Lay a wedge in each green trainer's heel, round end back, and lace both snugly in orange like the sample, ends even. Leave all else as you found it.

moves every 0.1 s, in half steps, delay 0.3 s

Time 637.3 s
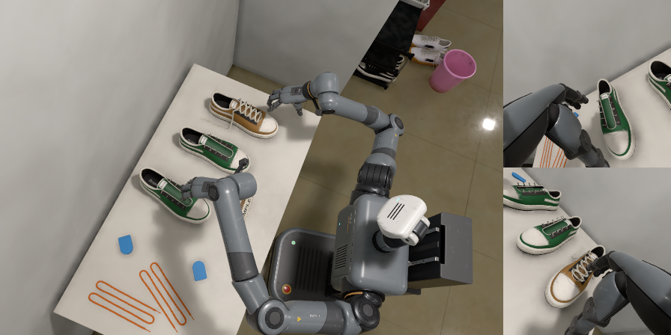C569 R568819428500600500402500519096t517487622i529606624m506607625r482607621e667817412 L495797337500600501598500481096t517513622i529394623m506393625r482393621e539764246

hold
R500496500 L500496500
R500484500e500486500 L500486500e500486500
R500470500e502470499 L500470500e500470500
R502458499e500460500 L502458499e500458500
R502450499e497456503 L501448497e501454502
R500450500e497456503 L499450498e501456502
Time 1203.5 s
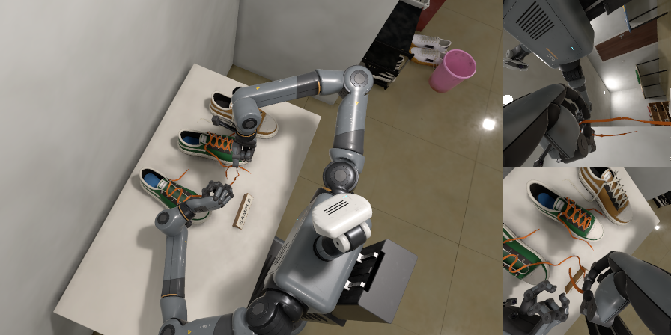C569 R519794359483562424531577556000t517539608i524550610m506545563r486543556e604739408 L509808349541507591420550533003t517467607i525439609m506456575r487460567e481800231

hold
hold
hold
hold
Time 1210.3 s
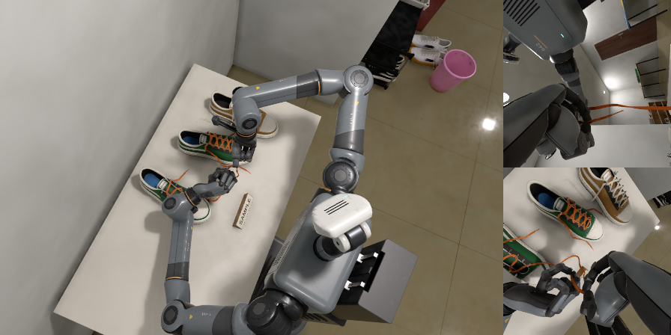C569 R519794359483562424531577556000t517539608i524550610m506545563r486543556e604739408 L513810362542508591420550533000t517461607i524449609m506456572r487460564e481803243

R504520505495496491500 L493508492474520549500m500500497r500500497
R503522503493496494500 L492510490474518549500m500500497
R503526501493496494500 L492512486474518549500m500500497r500499498
R499530498495496493500 L492514484471518548500m500500497r500499498
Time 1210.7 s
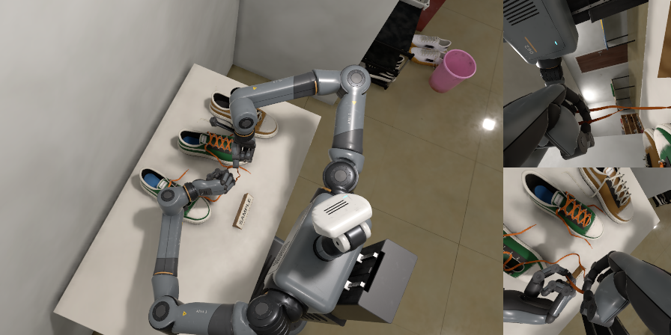C569 R520798359490559420534577553000t517539608i524550610m506545563r486543556e602740409 L512812360545540580411525537000t517461607i524449609m506456567r487460559e472787247

R497534497495496491500 L487516484471518548500
R497536497495496491500 L486518482473520547500m500499498r500499499
R497536497495496493500 L488520481473520547500
R497538497495496493500 L491520482474518549500r500499499
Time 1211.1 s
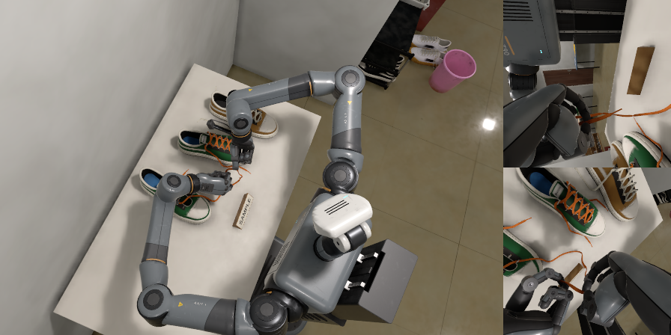C569 R520805359495556417537578551000t517539608i524550610m506545563r486543556e598743410 L509817356534569564412501547000t517461607i524449609m506456564r487459557e468769254

R495542498495496493500 L491520482474518549500r500499499
R494544496495496491500 L491520482473518547500
R491544493495496491500 L489522483473518547500
R487546488495496493500 L488524479476516544500e525450554
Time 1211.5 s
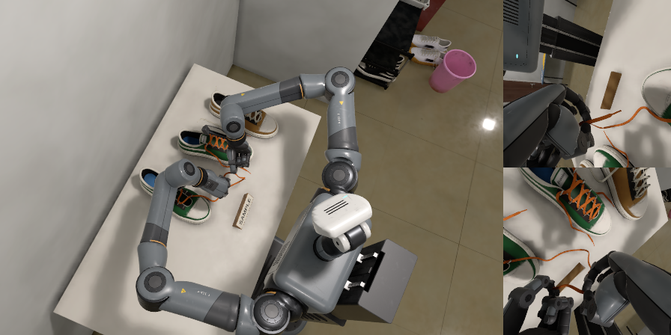C569 R519814358501553415540578549000t517539608i524550610m506545563r486543556e593748411 L506822351513588545422481560000t517461607i524449609m506455563r486457556e469755264

R483550485495496493500 L485528473479516540500e524460544
R479552480495496493500 L481532469480514536500e525468542
R475554475495498493500 L479534467481512533500e523478538
R473554474495498493500 L479536467483512532500e522486534
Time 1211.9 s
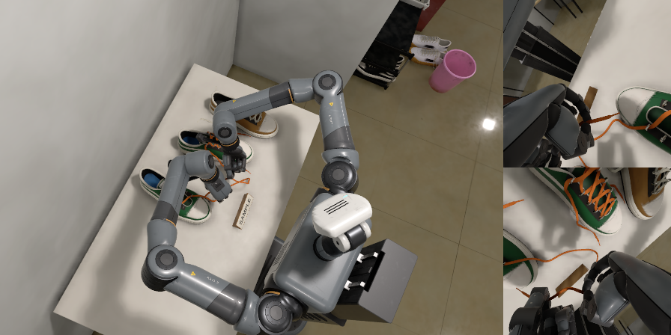C569 R516824355507549413543577547000t517539608i524550610m506545563r486543556e585754411 L502828346488595529439470573000t517461607i524449609m506455563r486457556e474744275

R472552472495496493500 L481536467483512532500e522494534
R473552470495496493500 L481536467483512532500
R474548471495496493500 L481532469484512530500
R485530482497498497500 L488520481489508517500
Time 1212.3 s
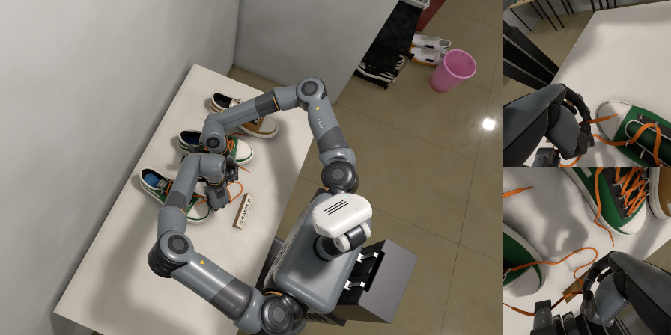C569 R511834350512545411545577545000t517539608i524550610m506545563r486543556e574763408 L497835339469593520452467581000t517461607i524449609m506455563r486457556e478741283

R495510493 L495506493496502506500
hold
hold
hold
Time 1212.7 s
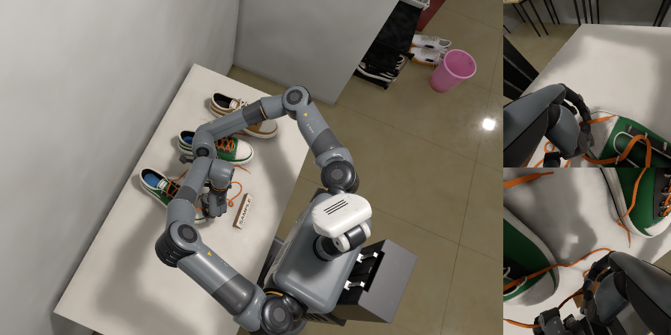C569 R508841346515542410547577544000t517539608i524550610m506545563r486543556e568768405 L494840334457589514461468586000t517461607i524449609m506455563r486457556e482741287

hold
hold
hold
R500500500 L499502498500512504500
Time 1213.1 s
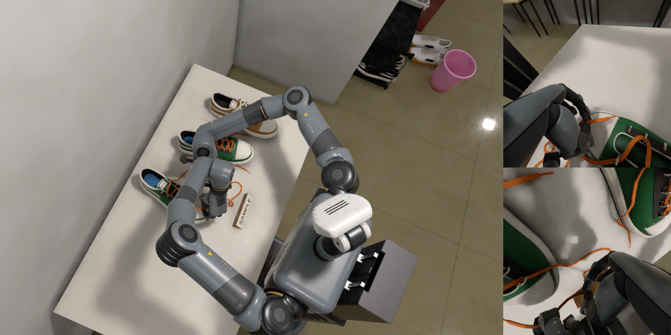C569 R508841346515542411547577544000t517539608i524550610m506545563r486543556e568768406 L494840335457589514461468586000t517461607i524449609m506455563r486457556e482741287

R498500501 L497504497499526509500
R497500499 L496504495498532511500
R496500500 L495502493499532513500
L493502494499530513500
R497502499 L494502496498530511500
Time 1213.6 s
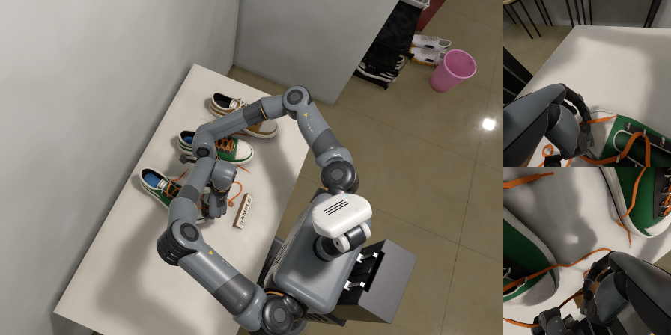C569 R507841346515542411547577544000t517539608i524550610m506545563r486543556e567768405 L494840334456588519473466590000t517461607i524449609m506455563r486457556e483739289

R497502499 L494502496498530511500
R497502499 L495502493498530511500
L496502495498518507500
Lt501494498
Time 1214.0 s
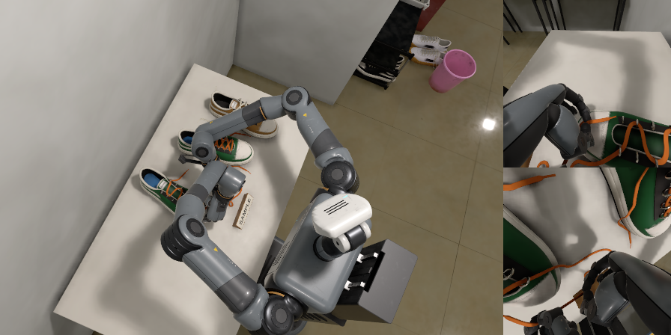C569 R507841346515542410547577544000t517539608i524550610m506545563r486543556e567769405 L492841334453583530501466594000t517461607i524449609m506455563r486457556e486736291

L497500499500500500500
hold
L499498498
R500498500 L497494493
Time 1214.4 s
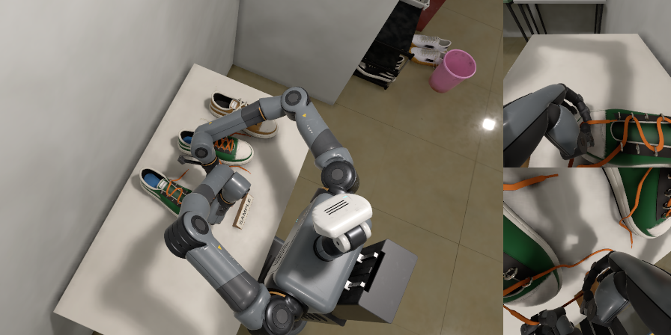C569 R506841346515542410547577544000t517539608i524550610m506545563r486543556e566769405 L492841333454582534510467594000t517462607i524449609m506455563r486457556e487735292

R501496497 L496492489
L495494491
L496496495
hold
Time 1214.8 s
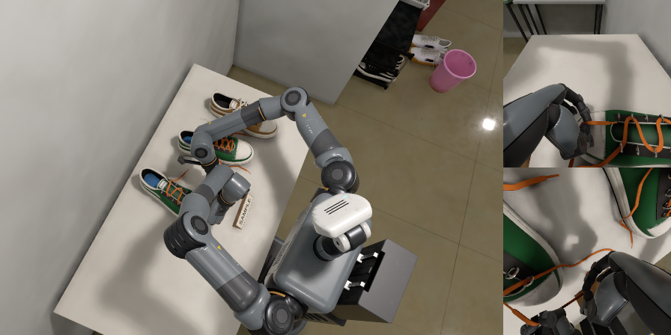C569 R506841345515542410547577544000t517539608i524550610m506545563r486543556e566769405 L492840332454582534510467594000t516462608i524449609m506455563r486457556e487734291

hold
R501500504
L499500496500496500500
L499500498500486500500
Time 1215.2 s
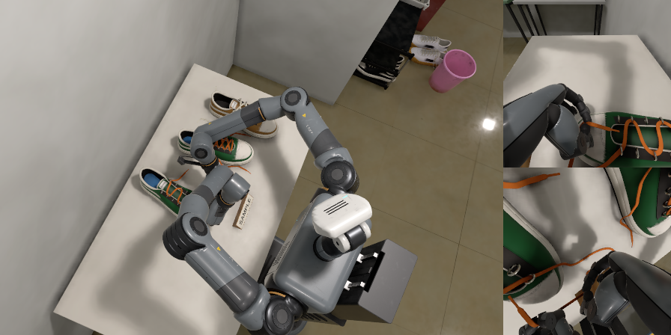C569 R506841345515542410547577544000t517538608i524550609m506545563r486543556e566769405 L491840332454582534510467594000t516462608i524450609m506455563r486457556e487733291

L499502498500474500500
R501502504 L500502500500468500500
L500504500500466500500
R503502501 L500504500500466500500
